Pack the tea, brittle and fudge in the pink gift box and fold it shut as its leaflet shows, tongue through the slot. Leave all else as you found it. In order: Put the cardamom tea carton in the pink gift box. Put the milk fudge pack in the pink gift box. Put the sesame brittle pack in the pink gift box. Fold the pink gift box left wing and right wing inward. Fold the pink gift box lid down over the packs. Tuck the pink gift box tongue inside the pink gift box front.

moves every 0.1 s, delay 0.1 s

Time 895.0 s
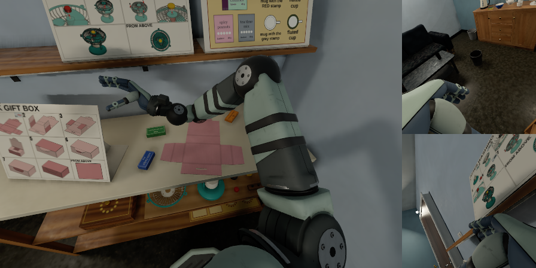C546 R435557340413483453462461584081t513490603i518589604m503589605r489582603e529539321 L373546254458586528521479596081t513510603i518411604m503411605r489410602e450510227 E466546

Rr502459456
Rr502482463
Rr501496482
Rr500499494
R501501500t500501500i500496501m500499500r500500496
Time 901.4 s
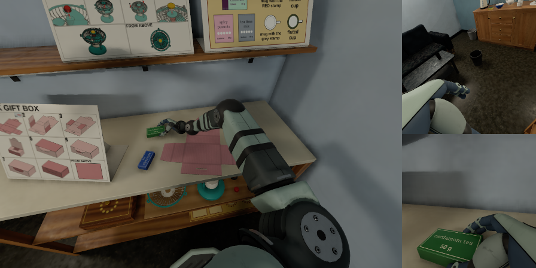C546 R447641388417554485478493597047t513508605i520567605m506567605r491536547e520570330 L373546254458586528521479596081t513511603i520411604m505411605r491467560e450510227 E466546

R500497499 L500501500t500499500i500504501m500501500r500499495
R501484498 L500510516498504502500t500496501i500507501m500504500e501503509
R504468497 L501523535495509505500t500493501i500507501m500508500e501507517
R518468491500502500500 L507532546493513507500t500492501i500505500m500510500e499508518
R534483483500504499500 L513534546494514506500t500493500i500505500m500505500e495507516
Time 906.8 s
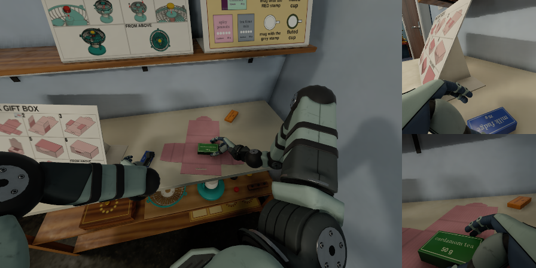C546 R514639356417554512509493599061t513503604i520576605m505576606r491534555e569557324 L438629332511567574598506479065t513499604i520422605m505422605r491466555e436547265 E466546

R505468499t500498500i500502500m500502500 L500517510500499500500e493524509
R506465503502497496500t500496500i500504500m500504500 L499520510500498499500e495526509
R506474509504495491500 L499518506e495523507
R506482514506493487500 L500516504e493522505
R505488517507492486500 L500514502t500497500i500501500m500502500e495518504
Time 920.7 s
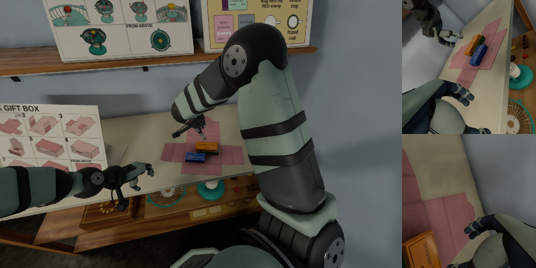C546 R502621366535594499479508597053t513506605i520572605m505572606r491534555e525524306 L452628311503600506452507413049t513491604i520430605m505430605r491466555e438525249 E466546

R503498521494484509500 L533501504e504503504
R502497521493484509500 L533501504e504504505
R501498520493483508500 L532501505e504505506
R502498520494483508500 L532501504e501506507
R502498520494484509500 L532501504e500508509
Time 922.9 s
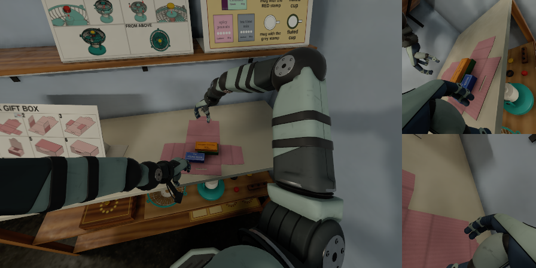C546 R503621387509599491430513570053t512506605i520572605m505572606r491534555e547535319 L482630315503600506452507413050t519489605i520425605m505428606r491466556e440529254 E466546

Lt532441466i502461479m498454487r495436540
Lt502442462i501475482m498464484r494417516
Lt488461473m499481488r496434490
Lt485480487i500495495m500491492r499471484
Lt492494498m500494494r500490492
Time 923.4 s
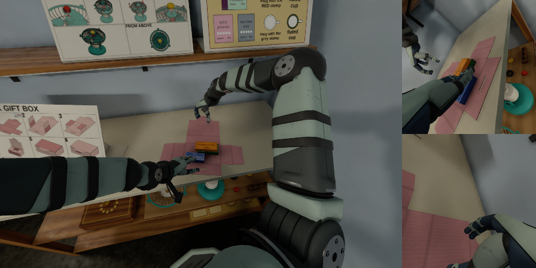C546 R503621387509599491430513570053t512506605i520572605m505572606r491534555e547535319 L482630315503600506452507413025t553417564i523381583m504376591r485386590e440529254 E466546

Lt495498500i500499499r500494494
Rt500499500i499503500m500496499 Lt498499500i500500499
Rt500493501i497509501m499484491 Li500499499m500499499
Rt500488500i495511500m499468474 Li500500499
Rt500486498i495513498m500470462
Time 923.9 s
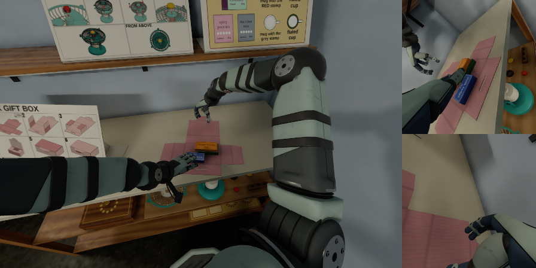C546 R503621387509599491430513570055t512502605i518578606m505561600r491534555e547535319 L482630315503600506452507413025t547413563i523378580m504371586r485378582e440529254 E466546

Rt500490498i496509498m501482468 Li500501501
hold
Rm501499493
hold
R497500499t500506501i499498500m500500499 L500501499
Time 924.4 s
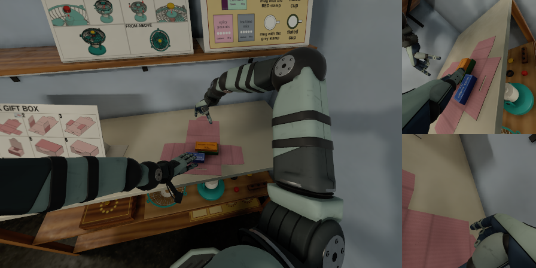C546 R503621387509599491430513570061t512490603i513589604m505537563r491534555e547535319 L482630315503600506452507413025t547413563i523380581m504371586r485378582e440529254 E466546

R482507503t500509500i499495501 L500512499e490514509
R465515508t500511496i500492501 L500524500e487523516
R455521511t500511490i500491496 L499531501e488528519
R454521512t500510488i500490492 L499531500e488529518
R456520511t500510490i500490488 L500527499e490527514
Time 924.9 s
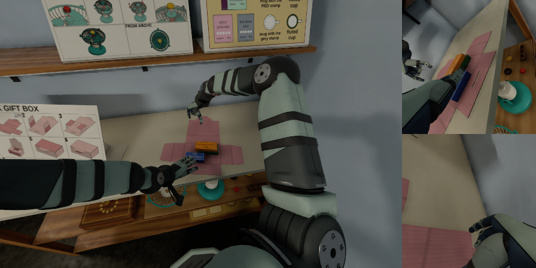C546 R489627391510599490430514570040t513504598i512578603m505536562r491534555e533544324 L482640316503600506452507413025t547413563i523380581m504371586r485378582e435540261 E466546

R459518509t501510494i501491490 L501523498e495524512
R474511504t501510498i501491495 L501520498e493522510
R490503500t501506499i501490498 L500518498e489522508
R499499499501500501500i500495500 L499512498m500501501e492516505
Rt500501500i500495500 Lm500503504
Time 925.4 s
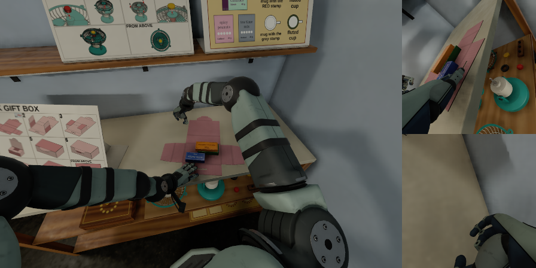C546 R475633395509599491430513570020t514517590i514563592m505536562r491534555e524553327 L483650316505600508452509413028t547413563i523378579m504367581r486376580e431550266 E466546

hold
Li500503503r499503504
Rt500502500 L500505499496501502500i499503504m500505506r499504504
Rt500501500i500497499 Li499504504m500506507
Ri500499500 L500507498m500506508r499505505
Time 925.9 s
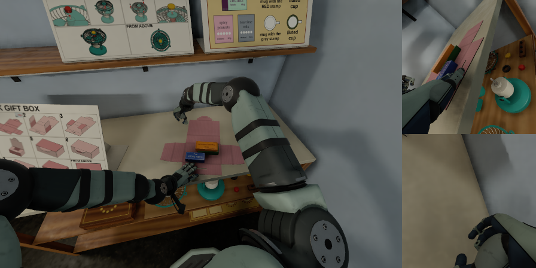C546 R475634395509599491430513570017t514519591i514559592m505536562r491534555e524553327 L483650317505599510452511413028t547413563i523378579m504367581r485376579e431550266 E466546

Rt500501499i500498499 L499509498i500504504m500507508r500504504
Rt501501500i500501500 L499511498m500508509
L499511498m500510510
L500511495m500509510r500504505
L502512490i500504505m500508509
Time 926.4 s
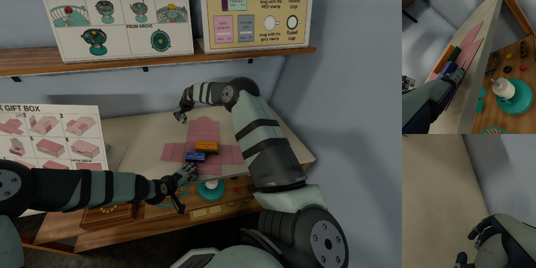C546 R475634395509599491430512570015t514520590i514559591m505536562r491534555e524553327 L483651317506599512452513413027t547413563i523378579m504368581r485377579e430551266 E466546

L505512485493499503500m500509510
L508512479493496503500m501510511
L511512473493492503500m503511513
L513512467493488502500i501506508m504512515r503506508
L512512467493488502500m504513516r504507509
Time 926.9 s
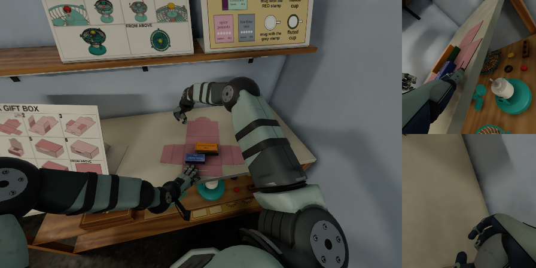C546 R475634395509599491430513570015t514520591i514559591m505536562r491534555e524553326 L486652310505599512462513408029t547413563i522376577m501366578r482374576e436550267 E466546

L510512471493490503500i501508510m505515517r504509511
L508512474493494503500m505517518
L507513476i500509511m504518519r504510512e511506504
L504513482m504518519r504511513
L501513490i500510511m505519519r504511513
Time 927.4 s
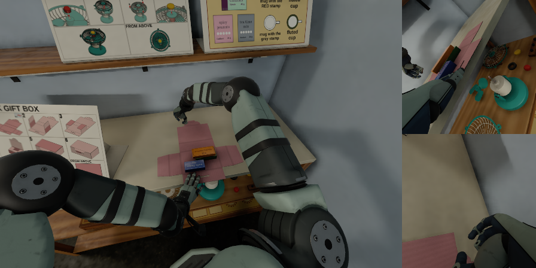C546 R475634395509599491430513570015t514520591i514559591m505536562r491534555e524553327 L490652302504599515476515404029t547413563i523376577m502366578r484374577e444550268 E466546

L499513494m505519520r504514515
Li499510511m505521520r504514515
Lm504521520r504514514
Li498510511m504522520r503514514
Li498511510m504522520
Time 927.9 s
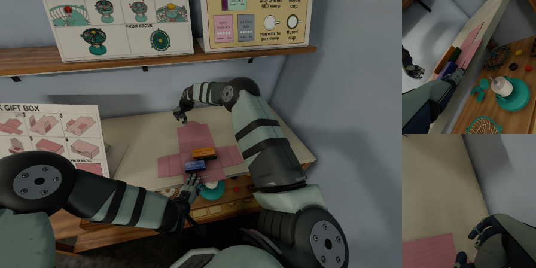C546 R475633395509599491430512570015t514520591i514559591m505536562r491534555e524553327 L490651303504599516476517404027t547413563i524378580m503368581r485377580e444550269 E466546

R501505501 Lm504523520r503514513
R501515503 Li497510510m504523521
R502522503 L500514490i497511510m504524521
R501521503 Li497512511m504525521r503514512
R500517501500499500500 Li497511510
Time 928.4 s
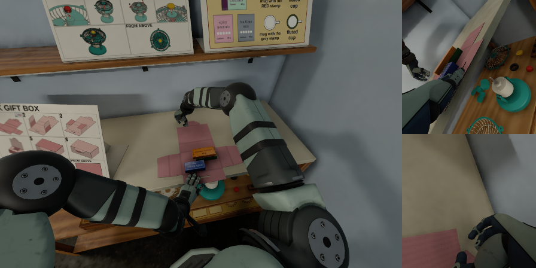C546 R476640396509599491430513570015t514520591i514559591m505536562r491534555e523557328 L490651303503598517476517405025t547413562i524380581m503369583r485378582e444550268 E466546

R500514500 Li496511510m504525520
R500509499 L500514489i496510509m505526520r504513512
R500503499 Lm505526521r504512511
Li496509509
Lm505526520
hold
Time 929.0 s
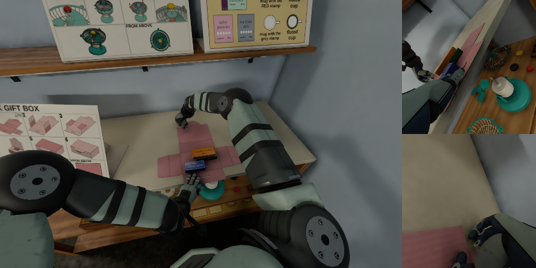C546 R476645397509599491429512569015t514520591i514558591m505536562r491534555e522561329 L490650303503599517476517404025t547413562i523381583m503370585r485379583e444550268 E466546

R500501498i500501501 L499514489i496509508
R500501496 Li496508508r504511510
R500500494i500502502 Li496508507m505527520
R501500493 Lr503510510
R502500493
R502500492i499501501 Li495507506r503510509
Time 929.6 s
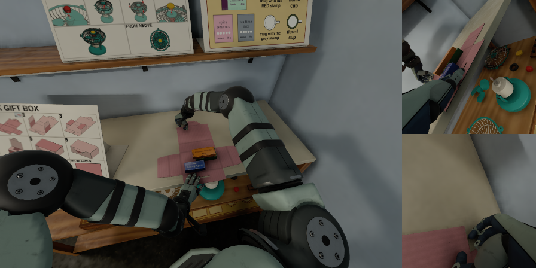C546 R475644395509599491429512569015t514520591i514560592m505536562r491534555e523559329 L490650303503599516475517404024t547413562i523381583m503371585r485379583e444549268 E466546

R502497493 L500514489
R501492495i500499500 Lm505527520r504511510
R501484495i500497499 Lr503509508
R501475493i501496498
R502470490i501494498 Lr503508508
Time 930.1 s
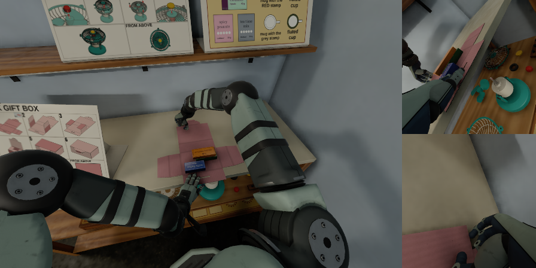C546 R476640393509599491429512570017t515520591i513563593m505536562r491534555e525553327 L491650303503599516475517404024t547413562i522381583m503371585r485380583e444549268 E466546

R503471486i501493497 L499514490i496506506
R504473483i501492497 Lr503508507
R504475480
R505479477i501490497 Li496505505r503508507
R506482476i501491498 L499514491489501502500i496504505r503507507
